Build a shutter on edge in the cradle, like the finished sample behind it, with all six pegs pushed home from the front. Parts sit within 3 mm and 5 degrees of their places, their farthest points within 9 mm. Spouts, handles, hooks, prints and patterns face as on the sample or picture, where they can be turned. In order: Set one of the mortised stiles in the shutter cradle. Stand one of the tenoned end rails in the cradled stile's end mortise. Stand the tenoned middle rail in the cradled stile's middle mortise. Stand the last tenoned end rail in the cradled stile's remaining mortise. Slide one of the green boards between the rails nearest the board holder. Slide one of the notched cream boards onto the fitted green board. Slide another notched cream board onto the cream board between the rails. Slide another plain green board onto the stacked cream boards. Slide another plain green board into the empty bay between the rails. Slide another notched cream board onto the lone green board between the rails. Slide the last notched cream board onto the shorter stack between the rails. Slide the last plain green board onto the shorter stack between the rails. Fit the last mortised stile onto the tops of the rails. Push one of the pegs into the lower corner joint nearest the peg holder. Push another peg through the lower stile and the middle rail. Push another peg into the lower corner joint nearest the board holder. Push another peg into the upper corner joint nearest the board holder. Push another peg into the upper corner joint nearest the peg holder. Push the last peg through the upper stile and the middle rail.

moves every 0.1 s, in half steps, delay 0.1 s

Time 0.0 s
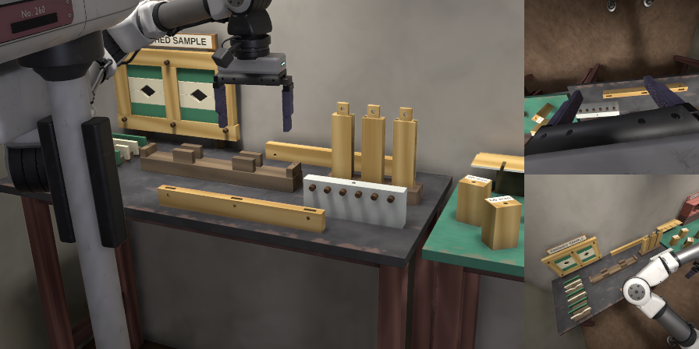C522 R494594531500600500405500533110e420561576

hold
B504502498
B513507495
B526514489
B538520484
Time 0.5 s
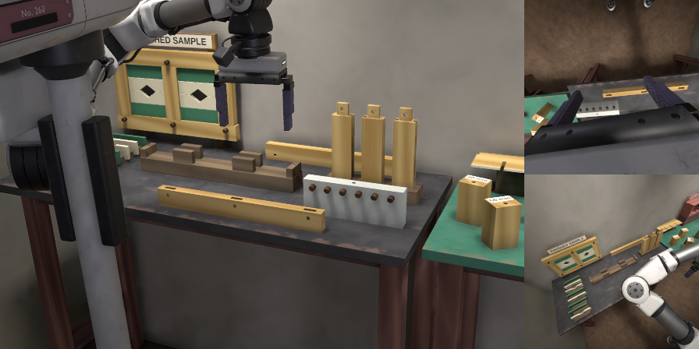C522 R494594533500600501406500533110e420561578

B548524480
B554527478
B557529476
B555528477
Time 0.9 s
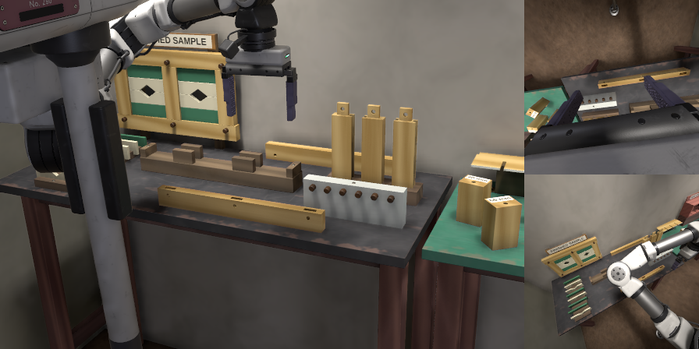C522 R497594549500600501408500539110e425561596

B550526479
B542521482
B532516486
B519510492
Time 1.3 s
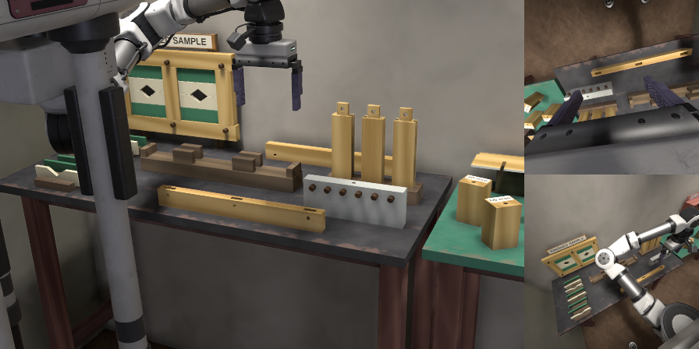C522 R501594566500600500410500544110e432561618

hold
hold
hold
hold
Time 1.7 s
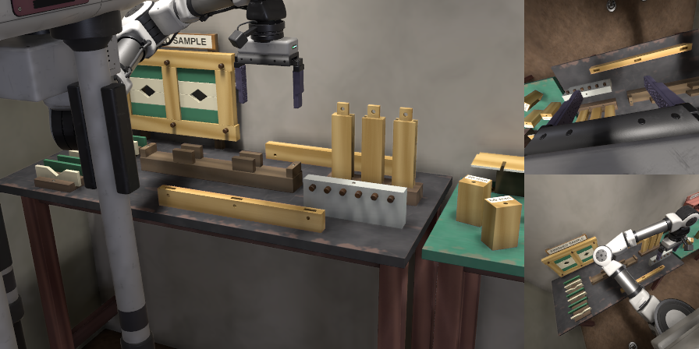C522 R501594568500600500411500545110e434561623

hold
hold
hold
R500498500
R500488500e500486500
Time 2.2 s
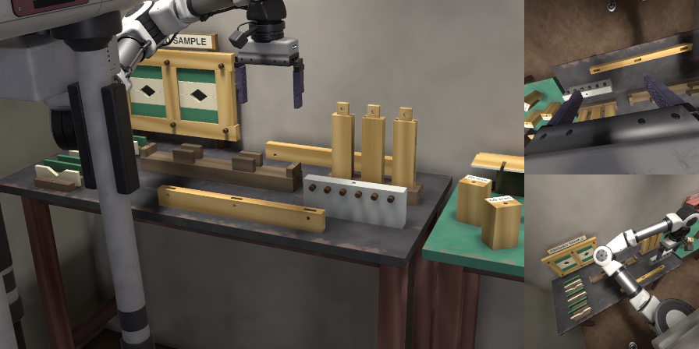C522 R501594568500600500411500545110e434561622

R500470500e500470500
R500454500e500456500
R500446500e502450499
R500446500e502450499
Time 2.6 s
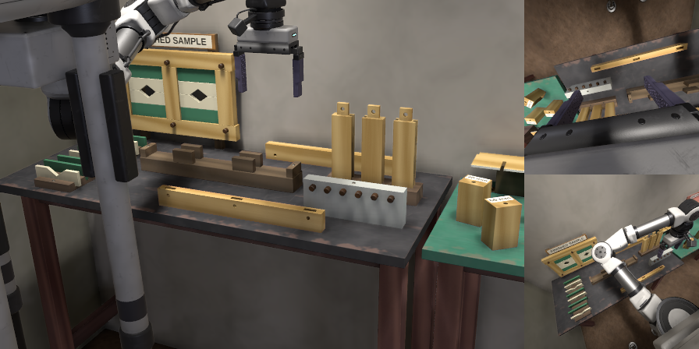C522 R501587568500600500411500545110e434556622

R500450500e500452500
R500454500e500454500
R500458500e500456500
R500470500e498462501
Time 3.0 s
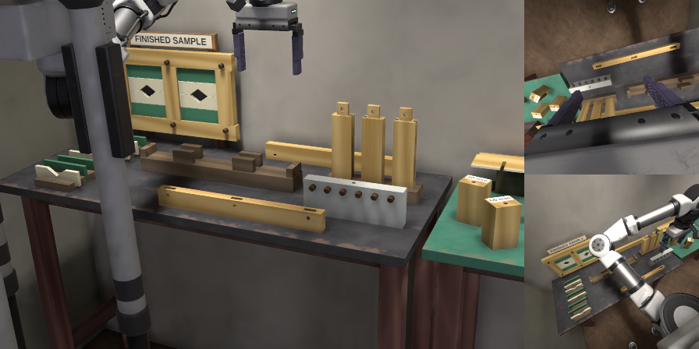C522 R501576568500600500411500545110e434545622

R500486500
hold
hold
hold
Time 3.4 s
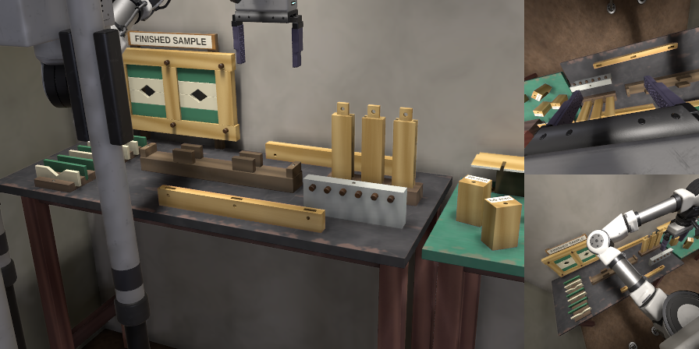C522 R501574568500600500411500545110e434541622

hold
R497510502500492500460
R493522507500482500460
R486536511500474500460
R483546514500466500460
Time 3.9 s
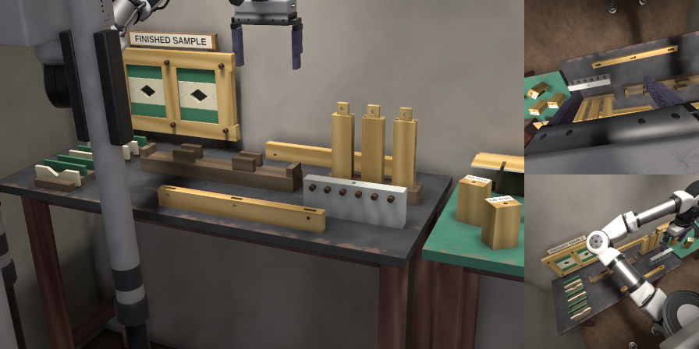C522 R500576568500600501408500540109e433541623

R479552516500462500460
R480552518500462500464
R478550517500462500500
R478548517500462500500
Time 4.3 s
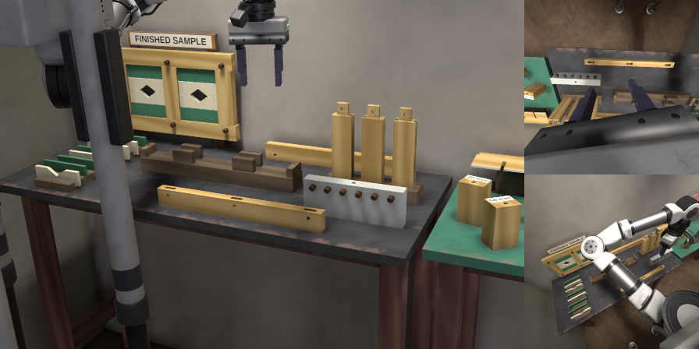C522 R497586572500600501401500515052e426543625

R476548518500462500500
R477548520500462500500
R475548521500460500500
R475548521500460500500
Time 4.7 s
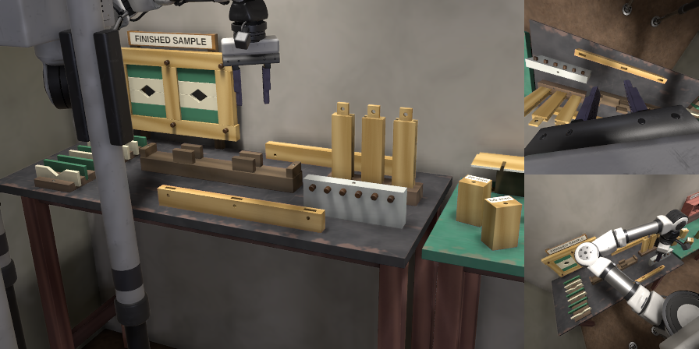C522 R492596576500600501401500488044e418546626

R474546519500462500500
R473546520500462500500
R474546522499462498500
R474546522500462500500
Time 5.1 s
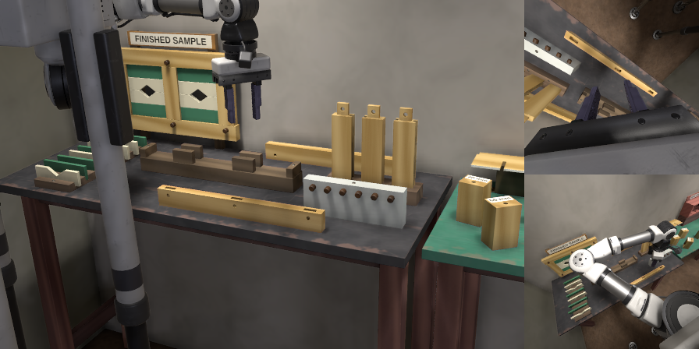C522 R486606580500600501408500460044e409548626

R479548519500462500500
R483552514500462500500
R488556508500462500500
R493556504500462500500
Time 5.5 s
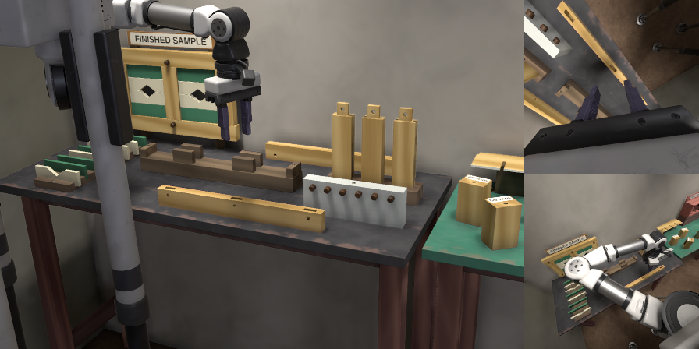C522 R482617584500600500423500437044e402552626

R497556502500462500500
R497556502500462500500e503530505
R498554501500464500500
R501550502500468500500
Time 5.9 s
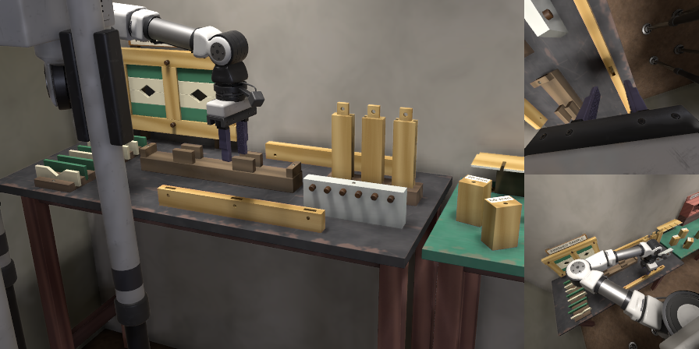C522 R481629584500600500443500418044e402556627

R501544502500480500500
R500536500
R500522500
hold
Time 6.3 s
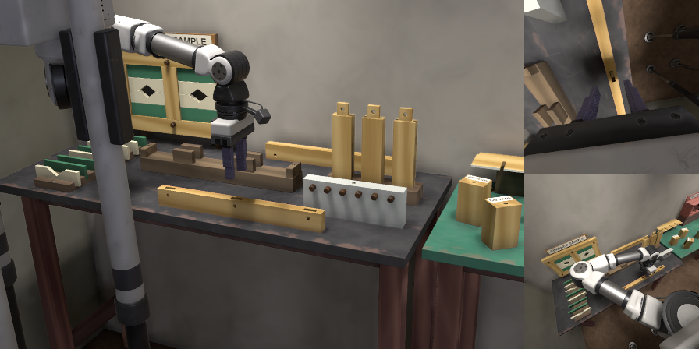C522 R481638585500600500456500410044e403561628

hold
hold
hold
R499518498
R499540498
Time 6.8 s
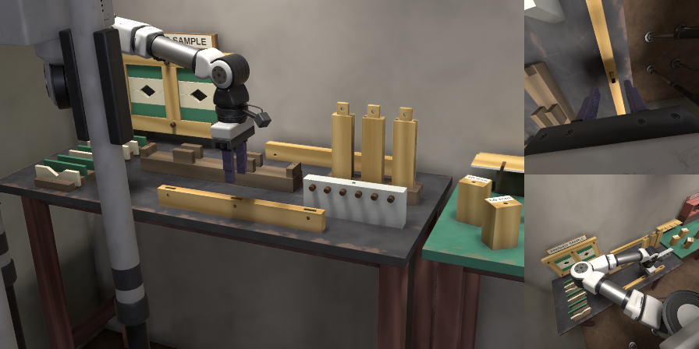C522 R481639585500600500456500410044e404562628

R499562498502500499500
R500570500
R500562500
R500546500
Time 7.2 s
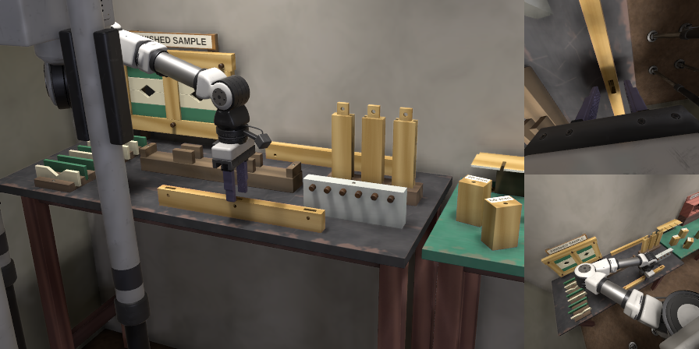C522 R481652584500600501456501410044e405568628

R499524498
hold
R500500500
R501500502500500500460
R501500502500500500460
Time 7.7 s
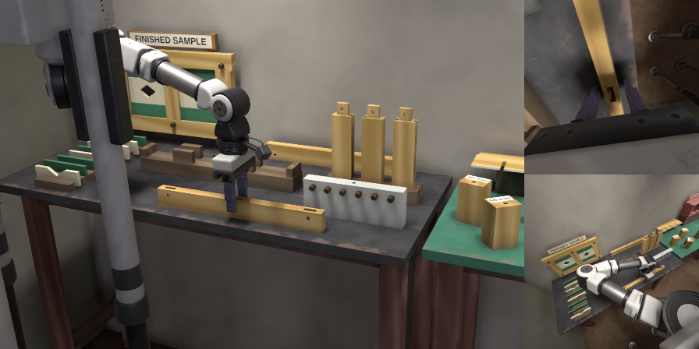C522 R481656584501600501456501410044e406571629

R500500500500500500460
hold
R500500500500500500460
R500500500500500500472
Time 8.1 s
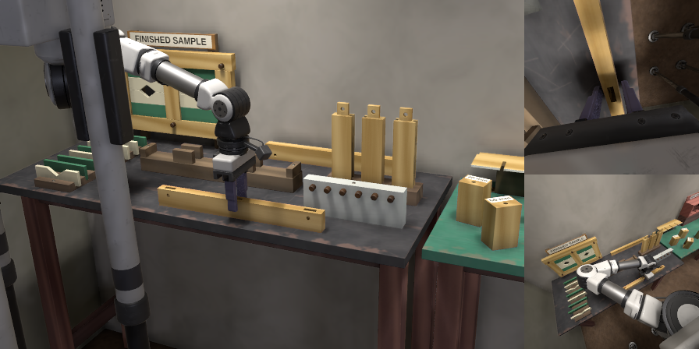C522 R481656584501600501456501410028e406571629

hold
hold
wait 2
R498478501
R498454504
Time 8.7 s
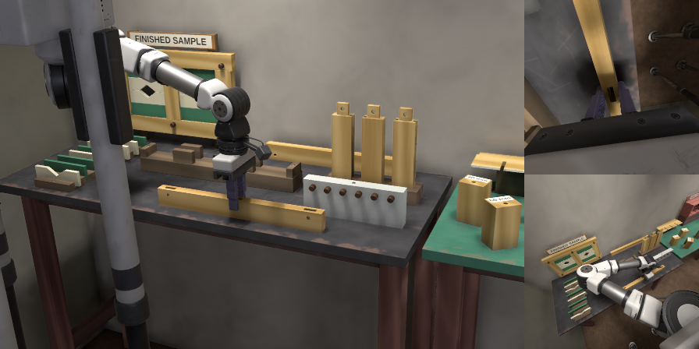C522 R481656584501600501456501410023e406571629

R491428520
R485416539
R477418560e436450482
R473428575500502500500e428464478
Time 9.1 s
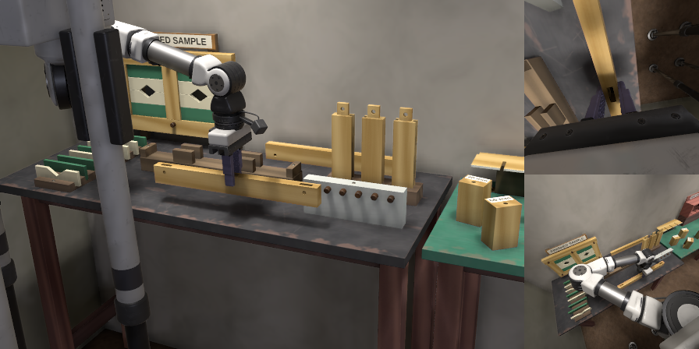C522 R478641590501600501456501410023e400562627

R471444588e431470475
R473456594
R477466601
R479474604
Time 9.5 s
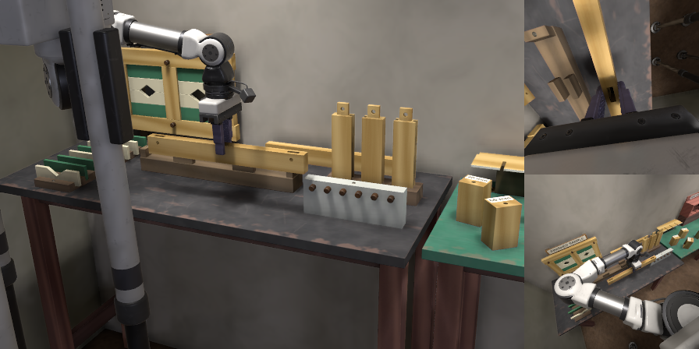C522 R473630608501600501455501411023e386556623

R478484605
R480492606
R482502605
R484512596
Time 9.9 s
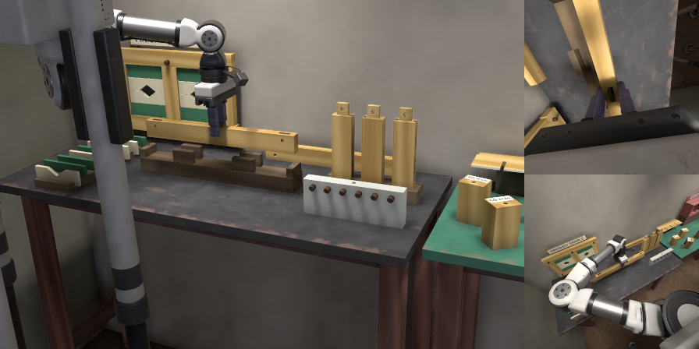C522 R469628630500600500455500411023e380555620

R488522573
R493530548
R498534523
R500534507
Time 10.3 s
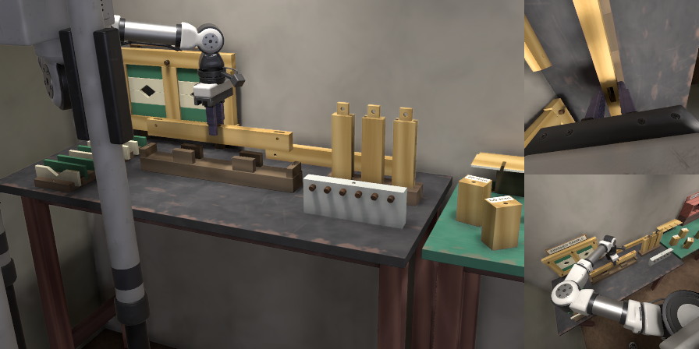C522 R467633644500600501455501411023e380558621

R500522500
hold
hold
hold
hold
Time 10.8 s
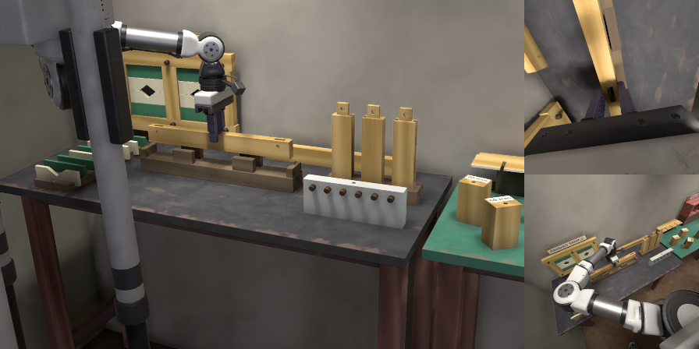C522 R467637644500600501455501411023e381561621

R496500498
R493504497498500501500
R494506499
R498508501
R500512500
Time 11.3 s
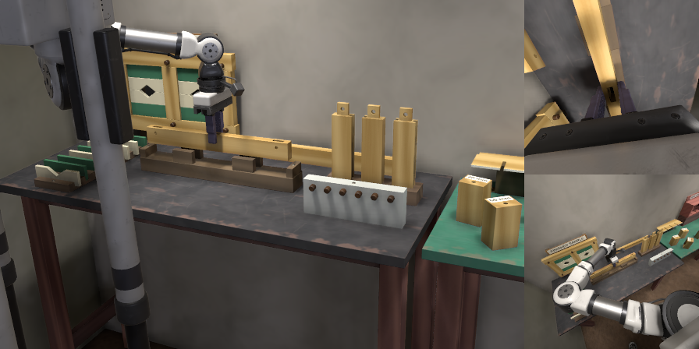C522 R466638644500600500455500411023e380561621

R500516500
R500512500
hold
hold
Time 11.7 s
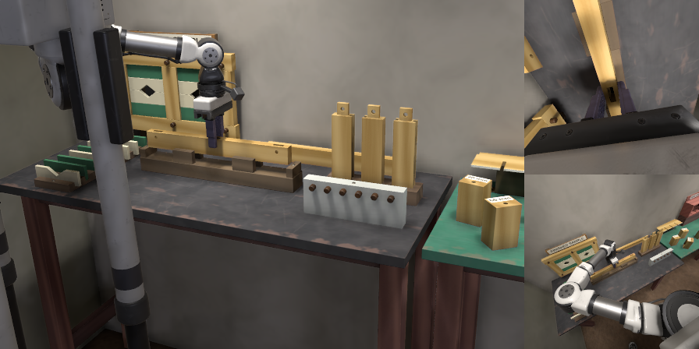C522 R466641644500600500455500411023e380563621

hold
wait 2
R500512500
R500524500
R500530500
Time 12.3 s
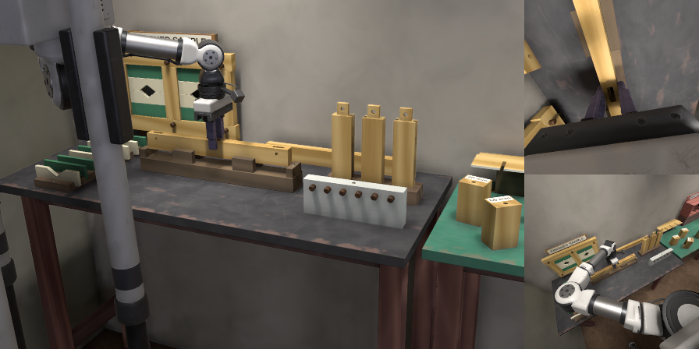C522 R466643644500600500455500411023e381563622

R500526500
R499516498
hold
hold
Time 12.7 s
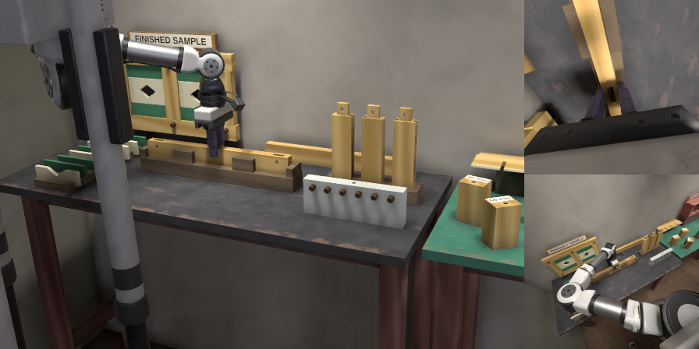C522 R466647644500600500455500411023e381566622

R500500500
R500500500500500500523
hold
R500498500
hold
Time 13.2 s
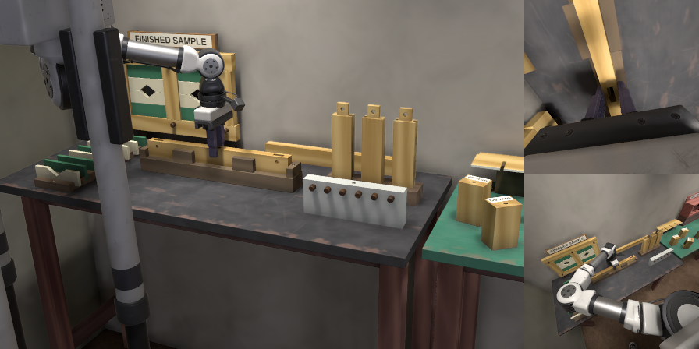C522 R466647644500600501455501411023e381566622

hold
hold
hold
hold
R499478498
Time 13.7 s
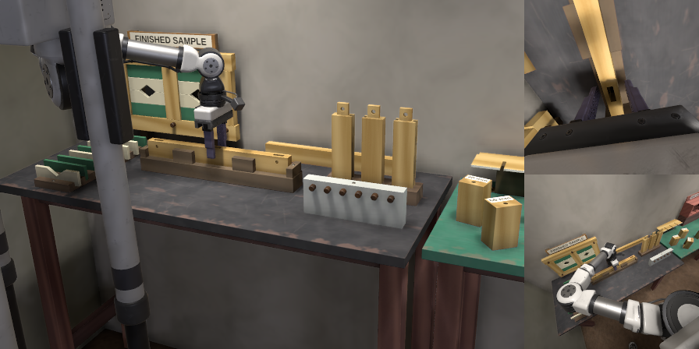C522 R466647644500600501455500411046e381566622

R502452499
R514430496
R532420491
R557424482
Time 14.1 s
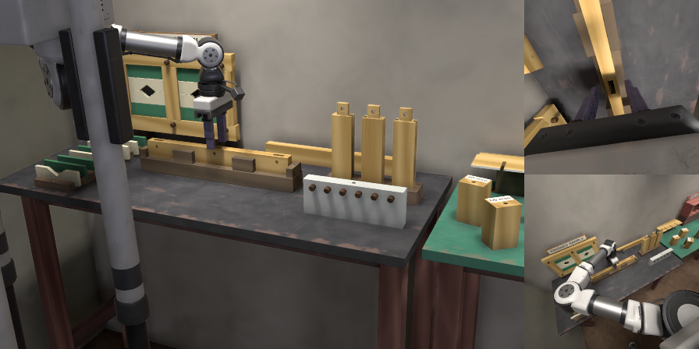C522 R467638644500600501455501411046e381561622

R580436477
R594448472
R599458469
R601462465e590492518
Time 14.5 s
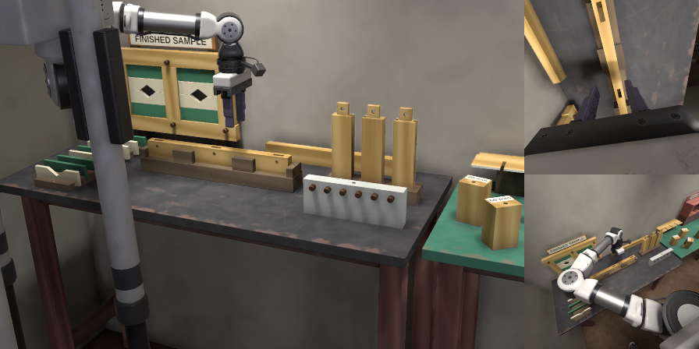C522 R481624639500600501455500411046e393554625

R600464463
R602464462
R600462463
R599462462
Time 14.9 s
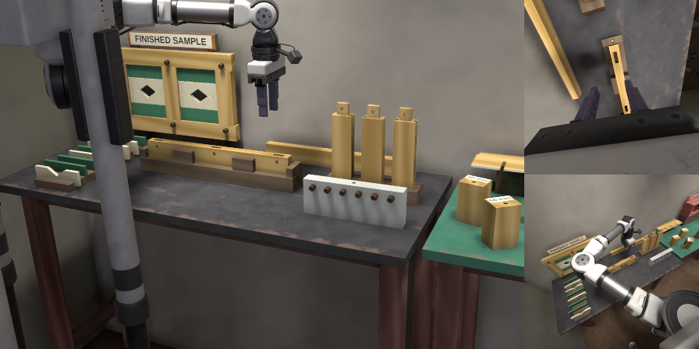C522 R502616631500600501455500411046e412552627

R598462460
R599462457
R597462458
R592466462500502500500
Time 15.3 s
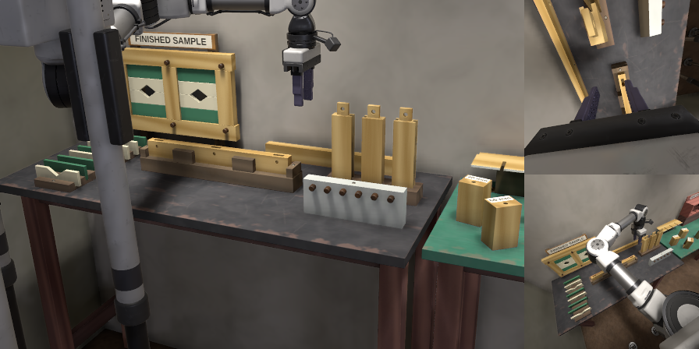C522 R523609623500600501455500411046e433549625

R584472464
R562488471
R540504481501500497500
R519522492
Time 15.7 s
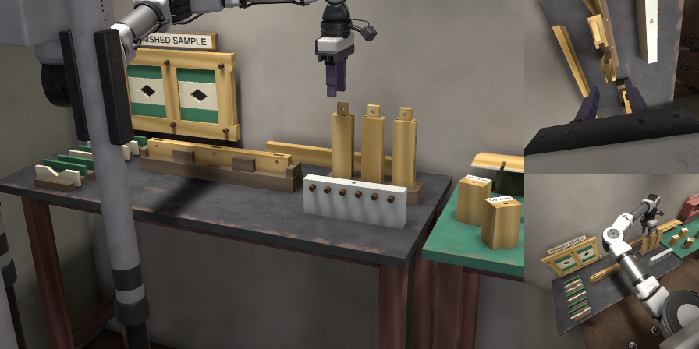C522 R540603615499600500454500411046e450547620

R508528497
R500522500
hold
hold
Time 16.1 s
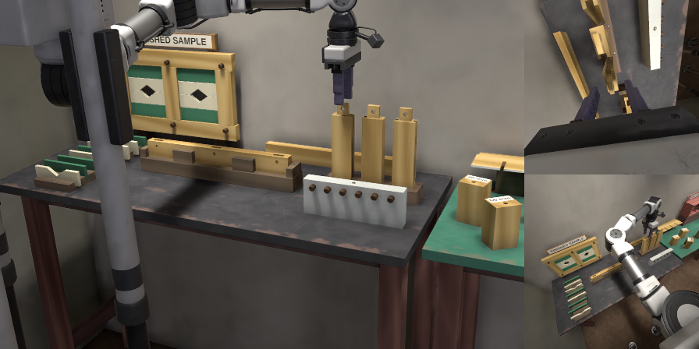C522 R542607614500600501455501411046e452549619

hold
hold
R501524502
R499550503
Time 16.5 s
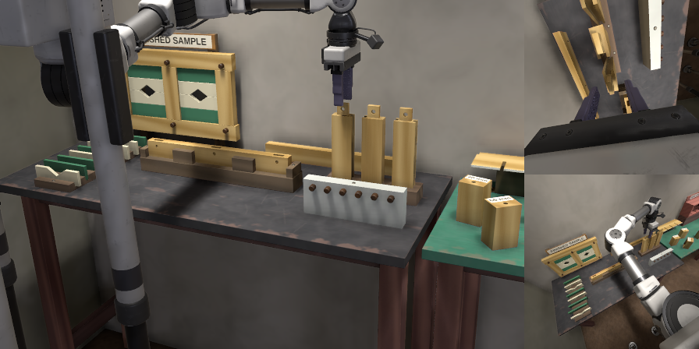C522 R542608614501600501455501411046e452550619

R499576503501500502500
R501584504
R501576502
R500556500
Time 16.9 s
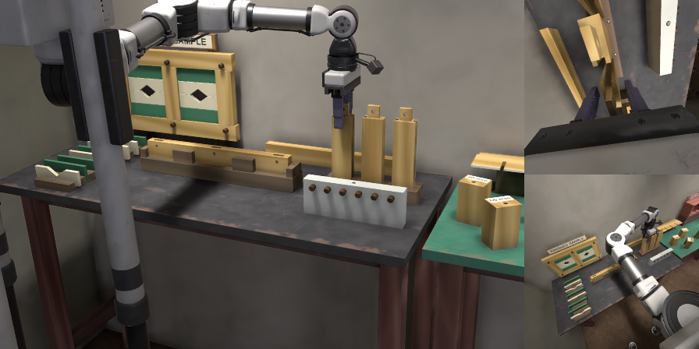C522 R542623615500600501455501411046e453556620

R500530500
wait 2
R500498500500500500460
R500500500500500500460
R500500500500500500460
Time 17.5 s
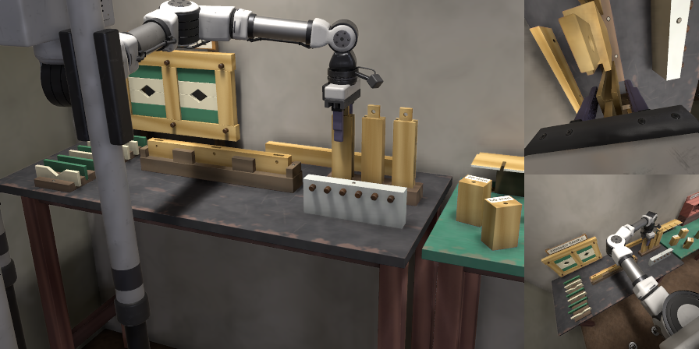C522 R542629615500600501454501411046e453560621

hold
R500500500500500500460
R500500500500500500471
hold
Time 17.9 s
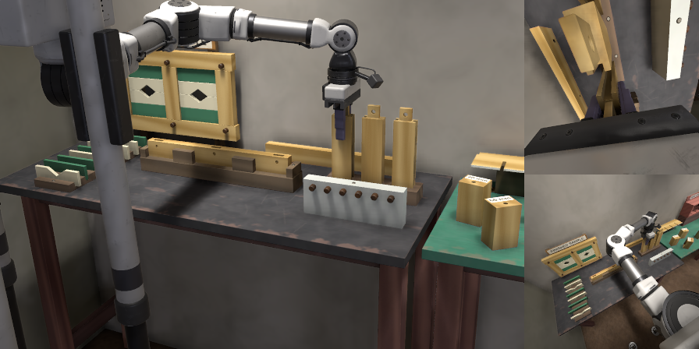C522 R542629615500600501454501411023e453560621

hold
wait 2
R500478500
R498454501
R496436501
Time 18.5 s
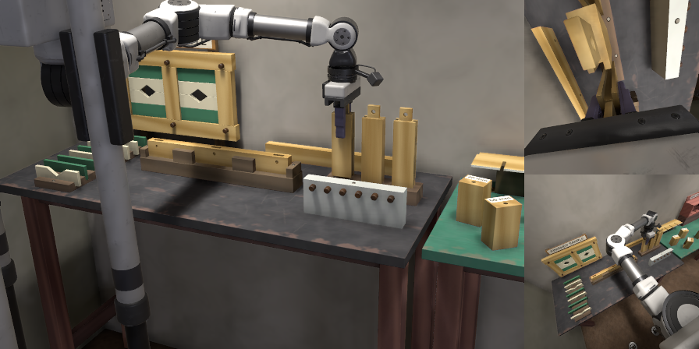C522 R542626615500600501454501411022e453559621

R487432506
R463434517
R438440529
R415456538
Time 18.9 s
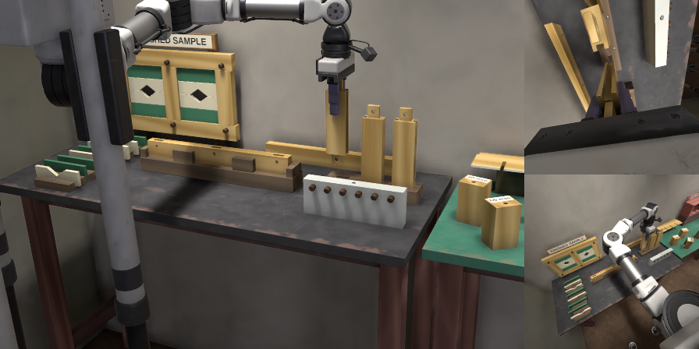C522 R537613617500600501454501411022e449552621

R406472542
R401486543
R400492541
R399496539
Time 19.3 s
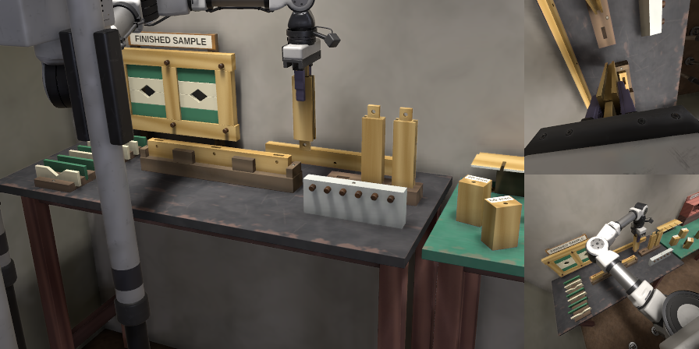C522 R518607626500600501455501411022e430548625

R397496540
R400496541
R400496541
R399496539
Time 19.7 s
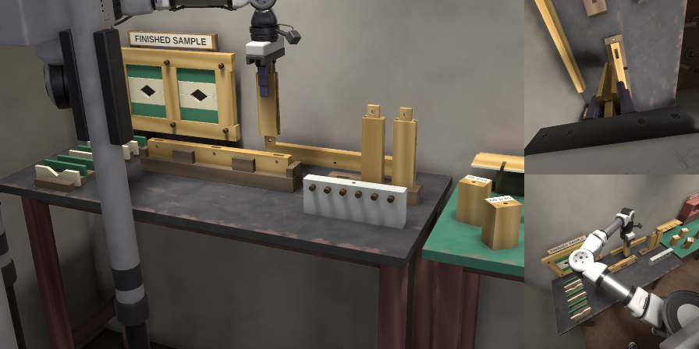C522 R497606635500600501454501411022e409547626

R397494540498498501500
R399494539
R400492541
R400492541
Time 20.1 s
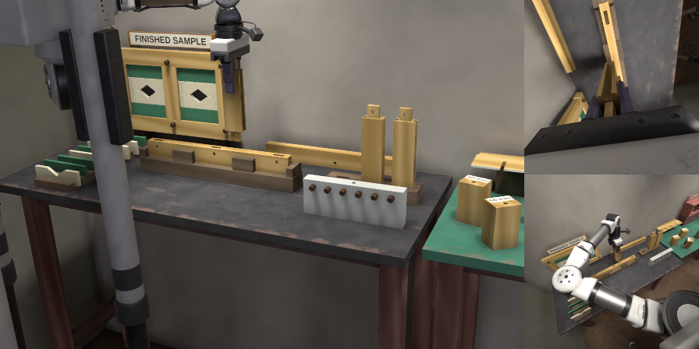C522 R476605643500600500455500411022e390547622

R400490541
R399490539
R400490541
R400490541
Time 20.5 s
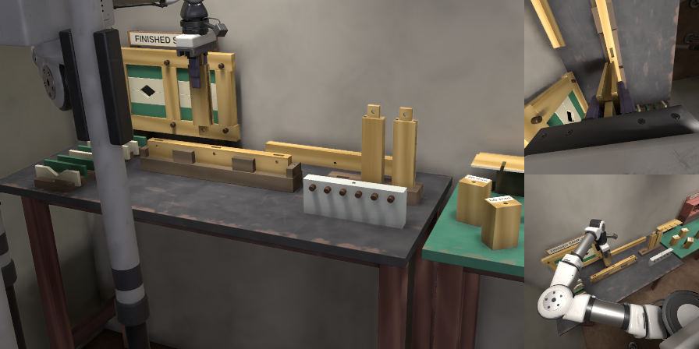C522 R455603652500600500455500411022e374547616

R400492541
R404494539
R411498536
R433508529
